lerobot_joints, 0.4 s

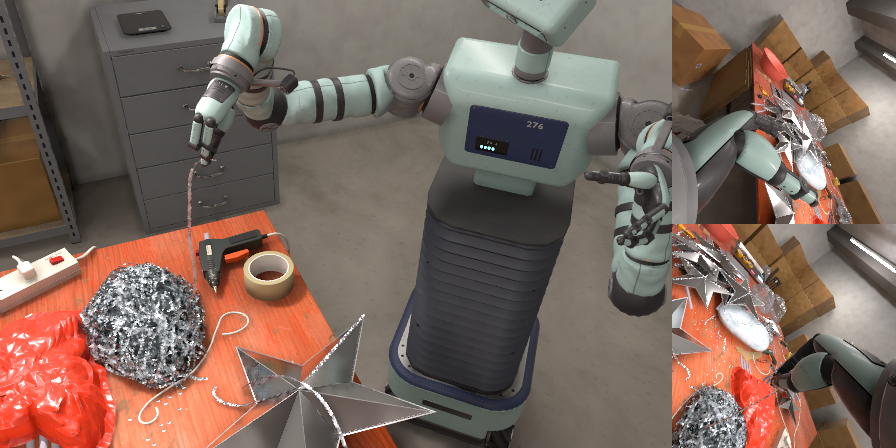R joints 71 71 -2 94 91 -114 52, 615 -411 369, 28 -16 -95, 96 3 28, 0, tips 12 35 105, 14 43 106, 5 37 58. L joints 60 16 10 144 68 -132 166, 517 148 380, 61 -79 4, -75 -57 32, 81, tips 13 10 103, 18 -89 104, 3 -89 105. Torso joints 137. Camera 1227 24 825, -74 -27 -62, -36 93 2
{"right_j1.pos": 71.5, "right_j2.pos": 70.5, "right_j3.pos": -2.3, "right_j4.pos": 94.1, "right_j5.pos": 91.0, "right_j6.pos": -114.2, "right_j7.pos": 51.6, "right_grip.pos": 0, "right_thumb_x.pos": 12.3, "right_thumb_y.pos": 35.3, "right_thumb_z.pos": 105.1, "right_index_x.pos": 13.9, "right_index_y.pos": 43.4, "right_index_z.pos": 105.5, "right_middle_x.pos": 5.3, "right_middle_y.pos": 37.0, "right_middle_z.pos": 57.7, "left_j1.pos": 60.2, "left_j2.pos": 15.9, "left_j3.pos": 9.9, "left_j4.pos": 143.6, "left_j5.pos": 68.3, "left_j6.pos": -132.0, "left_j7.pos": 165.9, "left_grip.pos": 100, "left_thumb_x.pos": 12.7, "left_thumb_y.pos": 10.3, "left_thumb_z.pos": 103.3, "left_index_x.pos": 17.8, "left_index_y.pos": -89.0, "left_index_z.pos": 104.3, "left_middle_x.pos": 3.4, "left_middle_y.pos": -89.5, "left_middle_z.pos": 105.3, "t1.pos": 136.5}

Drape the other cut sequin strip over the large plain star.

{"right_j1.pos": 84.6, "right_j2.pos": 60.4, "right_j3.pos": -15.1, "right_j4.pos": 82.2, "right_j5.pos": 86.2, "right_j6.pos": -117.4, "right_j7.pos": 61.0, "right_grip.pos": 0, "right_thumb_x.pos": 13.2, "right_thumb_y.pos": 41.7, "right_thumb_z.pos": 103.1, "right_index_x.pos": 14.3, "right_index_y.pos": 38.0, "right_index_z.pos": 103.7, "right_middle_x.pos": 5.3, "right_middle_y.pos": 37.0, "right_middle_z.pos": 58.4, "left_j1.pos": 60.2, "left_j2.pos": 16.0, "left_j3.pos": 10.0, "left_j4.pos": 143.7, "left_j5.pos": 68.5, "left_j6.pos": -132.1, "left_j7.pos": 166.0, "left_grip.pos": 100, "left_thumb_x.pos": 12.7, "left_thumb_y.pos": 10.2, "left_thumb_z.pos": 103.3, "left_index_x.pos": 17.8, "left_index_y.pos": -89.0, "left_index_z.pos": 104.3, "left_middle_x.pos": 3.4, "left_middle_y.pos": -89.5, "left_middle_z.pos": 105.3, "t1.pos": 136.5}
